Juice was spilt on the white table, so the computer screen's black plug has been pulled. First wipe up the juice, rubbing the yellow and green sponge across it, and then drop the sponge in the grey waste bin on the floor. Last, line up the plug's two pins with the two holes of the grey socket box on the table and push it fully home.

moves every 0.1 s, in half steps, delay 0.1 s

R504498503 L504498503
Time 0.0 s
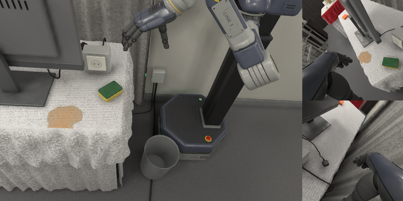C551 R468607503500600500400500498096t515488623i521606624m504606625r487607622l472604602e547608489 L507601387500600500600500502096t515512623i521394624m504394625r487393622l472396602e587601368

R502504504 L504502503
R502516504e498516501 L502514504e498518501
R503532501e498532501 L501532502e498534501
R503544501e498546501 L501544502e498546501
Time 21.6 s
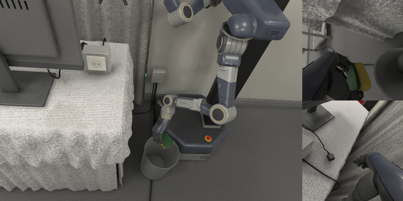C551 R468632503500600500400500498096t515488623i521606624m504606625r487607622l472604602e547633489 L543784412537589473581484556044t516487625i521427625m504429626r487433622l472433609e599691397

L508600518506494503500e494538565
L509586516505496504500e497532561
L509566513505496504500
L506534506
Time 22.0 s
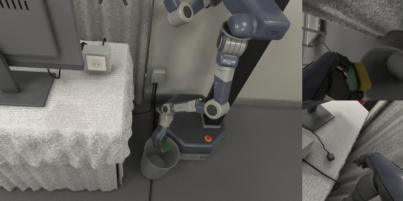C551 R468632503500600500400500498096t515488623i521606624m504606625r487607622l472604602e547633489 L545805416536591479579483559044t516487625i521427625m504429626r487433622l472433609e597699410

hold
L500498500
hold
Li500503500
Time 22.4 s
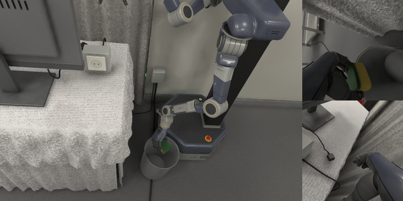C551 R468632503500600500400500498096t515488623i521606624m504606625r487607622l472604602e547633489 L545807417536591480578483560044t516487625i521427625m504429626r487433622l472433609e597701413

Lt499497500i500498501m500499500r501503499
Lt499507501i501490502m501490501r501513492l502506498
Lt500514500i502476500m501479501r502526473l505520487
Lt500521498i502475498m502473500r503525457l507529468
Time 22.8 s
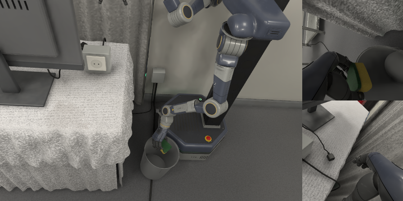C551 R468632503500600500400500498096t515488623i521606624m504606625r487607622l472604602e547633489 L545807417536591480578483560057t516493626i522420627m504423627r487439618l474437608e597701413

Li501482498r502514456l505522459
Lt498508498m502485498r500504469l501507468
Lt497502499i500496499r500500484l499499482
Li501497499r500500493l500499494
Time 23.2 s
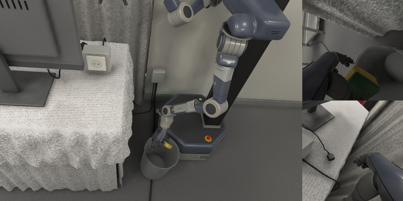C551 R468632503500600500400500498096t515488623i521606624m504606625r487607622l472604602e547633489 L545807417536591480578483560096t516512623i523397625m506395626r490460567l478462563e597701413

Lt499501500r501500498l501500498
Ll501500498
Lr500500501
hold
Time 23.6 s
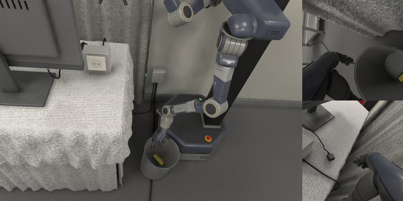C551 R468632503500600500400500498096t515488623i521606624m504606625r487607622l472604602e547633489 L545807417536591480578483560096t514513623i524395625m507394625r490460565l479462561e597701413

hold
Lt501499500
hold
hold
